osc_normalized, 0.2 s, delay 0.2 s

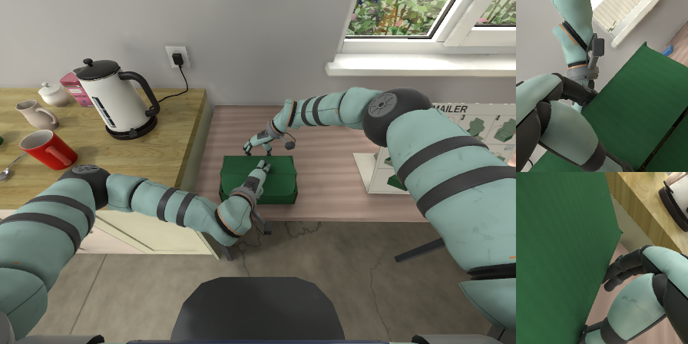R 571 -1 887, 0 0 -100, 8 100 0, 53, tips 11 7 104, 17 72 106, 4 72 105. L 428 -14 939, 53 -20 -83, -78 28 -56, 81, tips 13 11 103, 18 -87 105, 3 -88 105. Base. Head 0 48. Camera 115 0 1404, 60 0 -80, 0 -100 0

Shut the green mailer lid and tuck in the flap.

[0.000, 0.000, 0.000, 0.000, 0.000, 0.000, -0.32, 0.000, 0.000, 0.000, 0.000, 0.000, 0.000, 0.000, 0.000, 0.000, 0.010, 0.003, -0.006, 0.000, 0.000, 0.000, -0.63, -0.002, -0.009, 0.003, 0.000, 0.000, 0.000, 0.000, 0.000, 0.000, 0.000, 0.000, 0.000, 0.000, 0.000]
